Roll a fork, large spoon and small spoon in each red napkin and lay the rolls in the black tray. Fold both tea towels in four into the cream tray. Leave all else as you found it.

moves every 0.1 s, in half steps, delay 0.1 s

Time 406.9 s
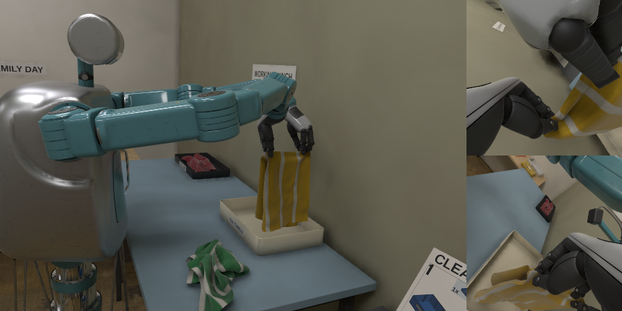C514 R532559513518598504477500597000t515536624i521549625m505550626e494522429 L560559524531593519447500585000t518466625i522452625m507453625e468528556

R502530490500502502500 L504532491
R504520493 L504522493
R499514496 L501514496502498498500
R498508498500502500500 L500506498
L502502500500500500500
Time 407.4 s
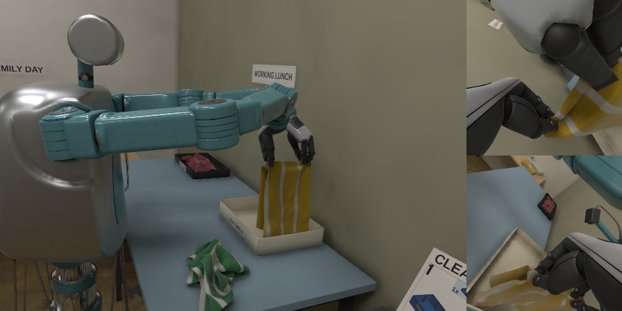C514 R532565511517598504478500598000t515536624i521549625m505550626e495525427 L561565523532593521446500584000t518466625i522452625m507453625e468530556

hold
hold
hold
hold
hold
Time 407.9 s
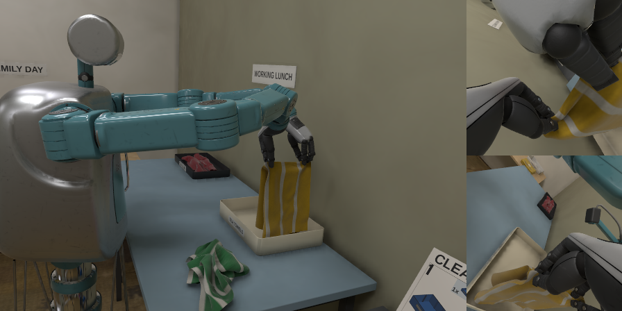C514 R533565511517598504478500598000t515536624i521549625m505550626e495525427 L561565523531593520446500584000t518466625i522452625m507453625e468530555

hold
R498506500 L500504502
R498512502 L499512504e496500516
R496520507 L498520510
R493524513 L495524515
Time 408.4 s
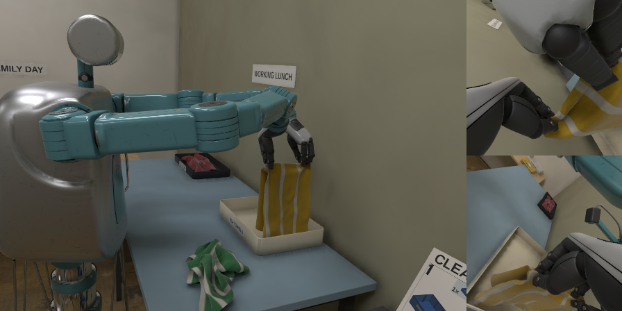C514 R532567512517598504479500598000t515536624i521549625m505550626e495527427 L561567523532593520446500584000t518466625i522452625m507453625e468531558

R489524522 L490526524
R485522531 L488524534500500502500
R483520539 L485520540
R483518541 L485518542498500502500
R483518541 L484518544498500502500
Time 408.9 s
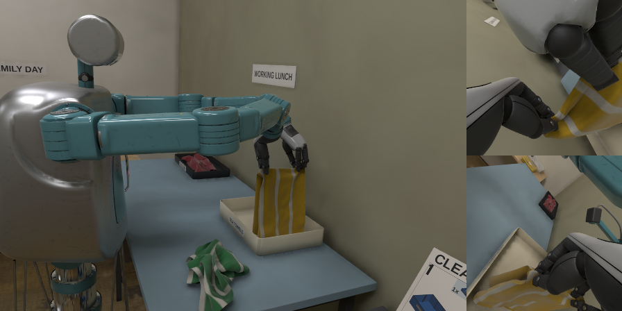C514 R529573520517598504479500598000t515536624i521549625m505550626e495529432 L558573531531593519446500584000t518466625i522452625m507453625e466535570

R481520541e501500533 L485518542
R483520541 L485518542500500502500
R483518539 L485520542
R483522539 L485522542500500502500
R483524537 L485522540
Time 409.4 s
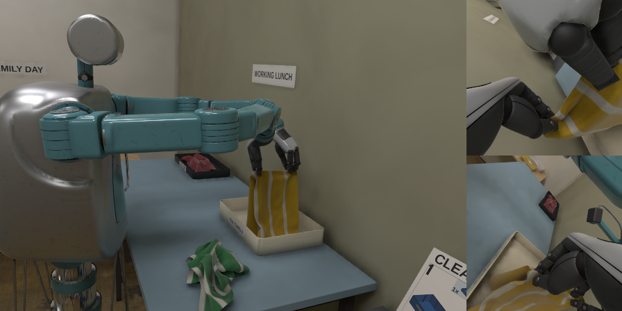C514 R525578529517598504479500598000t515536624i521549625m505550626e495530439 L554578541529594519446500584000t518466625i522452625m507453625e463538578

R484526535 L485524538
R484526535 L486526536500500502500
R484528535 L488528536
R486530534 L488530536
R484532533 L488530534498500500500
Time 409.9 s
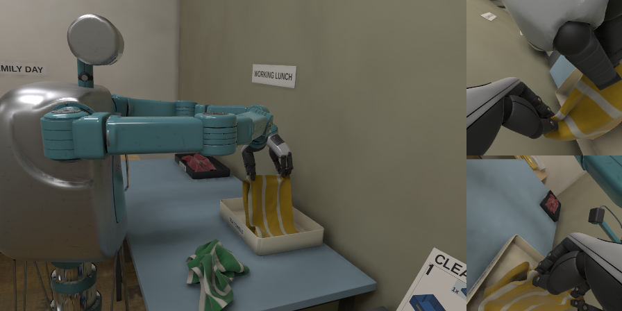C514 R521585538517598504479500598000t515536624i521549625m505550626e494534447 L550585550528594518446500584000t518466625i522452625m507453625e459542586

R484532533e493510531 L487530532e484512527
R487532532 L488532534
R487532532 L489532532500500502500
R485534531 L489532532
R485534529 L489532532500500502500
